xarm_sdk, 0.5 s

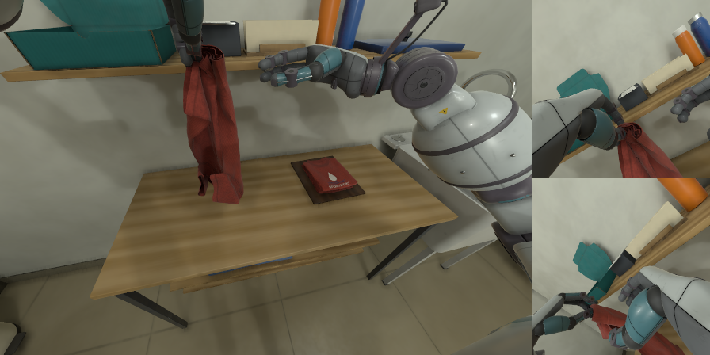R 590 -143 507, 0 99 -12, 100 0 1, 60, tips 22 18 153, 30 98 154, 6 99 155. L 618 -3 538, 51 -1 -86, -86 0 -51, 0, tips 23 -65 149, 30 -84 154, 6 -56 151. Base. Camera 217 -23 593, 71 -20 -68, -27 -96 0
right.set_servo_cartesian([590.1, -143.4, 506.7, 176.3, -83.1, 93.7])
right.set_gripper_position(428)
right.move_thumb(21.6, 18.1, 153.4)
right.move_index(29.7, 98.2, 154.5)
right.move_middle(5.9, 98.8, 154.5)
left.set_servo_cartesian([618.0, -2.8, 538.2, -149.3, -0.2, -90.3])
left.set_gripper_position(0)
left.move_thumb(23.4, -64.5, 149.0)
left.move_index(29.8, -83.8, 153.8)
left.move_middle(6.4, -55.7, 150.9)
base.move(0.0, 0.0, 0.0)

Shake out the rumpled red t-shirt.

right.set_servo_cartesian([584.8, -127.5, 522.1, 108.1, -89.5, 161.8])
right.set_gripper_position(429)
right.move_thumb(21.6, 18.0, 153.4)
right.move_index(29.7, 97.5, 154.7)
right.move_middle(5.9, 98.7, 154.6)
left.set_servo_cartesian([617.9, -2.8, 538.4, -149.2, -0.2, -90.3])
left.move_thumb(24.8, -80.0, 141.0)
left.move_index(29.6, -70.2, 150.3)
left.move_middle(6.7, -52.9, 149.3)
